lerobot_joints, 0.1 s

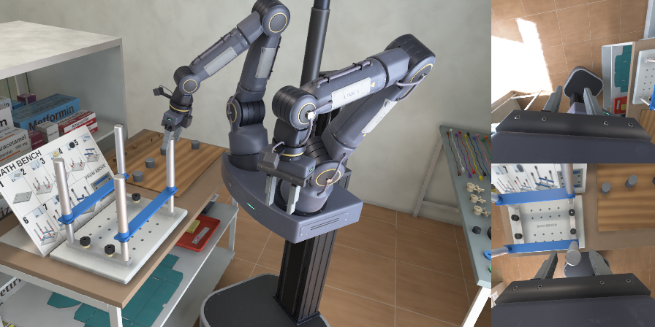R joints -91 35 -95 132 7 40 43, 327 -223 1043, 16 -19 -97, -77 -64 0, 62. L joints -15 -12 -22 113 -25 77 25, 296 339 1138, 0 0 -100, 43 -90 0, 42. Torso joints 576. Base. Camera 765 898 1618, -48 -74 -47, -86 51 8
{"right_j1.pos": -91.1, "right_j2.pos": 34.7, "right_j3.pos": -94.6, "right_j4.pos": 131.6, "right_j5.pos": 6.5, "right_j6.pos": 40.3, "right_j7.pos": 43.1, "right_grip.pos": 56, "left_j1.pos": -14.9, "left_j2.pos": -12.3, "left_j3.pos": -21.7, "left_j4.pos": 113.1, "left_j5.pos": -25.2, "left_j6.pos": 77.2, "left_j7.pos": 24.7, "left_grip.pos": 38, "t1.pos": 575.8, "forward.pos": 0.0, "left.pos": 0.0, "turn_left.pos": 0.0}

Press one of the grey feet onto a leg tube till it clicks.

{"right_j1.pos": -97.0, "right_j2.pos": 34.4, "right_j3.pos": -101.4, "right_j4.pos": 128.3, "right_j5.pos": 4.9, "right_j6.pos": 47.1, "right_j7.pos": 42.9, "right_grip.pos": 56, "left_j1.pos": -14.9, "left_j2.pos": -12.3, "left_j3.pos": -21.7, "left_j4.pos": 113.0, "left_j5.pos": -25.2, "left_j6.pos": 77.2, "left_j7.pos": 24.7, "left_grip.pos": 38, "t1.pos": 575.7, "forward.pos": 0.0, "left.pos": -0.1, "turn_left.pos": 0.0}
